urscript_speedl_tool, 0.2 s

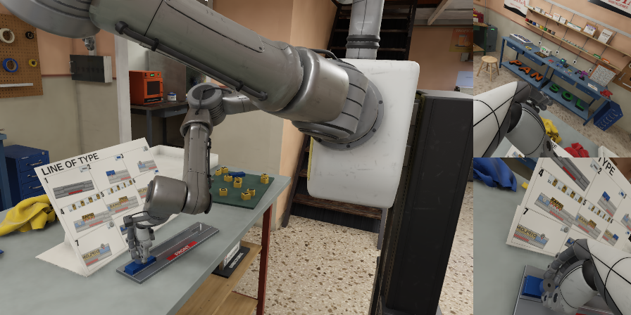R -227 497 781, 0 100 0, -63 0 78, 19, tips 16 34 134, 27 69 136, 7 68 135, -11 45 64. L -270 -46 822, -18 57 80, 95 -11 29, 104, tips 9 10 133, 25 -112 135, 6 -113 135, -11 -113 131. Base. Camera 542, 1 27 96, 100 -4 0

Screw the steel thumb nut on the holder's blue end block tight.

speedl(in_tool([0.000, 0.000, 0.000, 0.00, 0.00, 0.00]), a=5) # right
rq_move(205) # right
set_thumb([0.001, -0.032, 0.004]) # right
set_index([0.002, 0.025, 0.005]) # right
set_middle([0.000, 0.019, 0.005]) # right
set_ring([0.003, 0.002, 0.010]) # right
speedl(in_tool([0.000, 0.000, 0.000, 0.00, 0.00, 0.00]), a=5) # left
rq_move(0) # left
set_thumb([0.000, 0.000, 0.000]) # left
set_index([0.000, 0.000, 0.000]) # left
set_middle([0.000, 0.000, 0.000]) # left
set_ring([0.000, 0.000, 0.000]) # left
set_base([0.000, 0.000, 0.00])
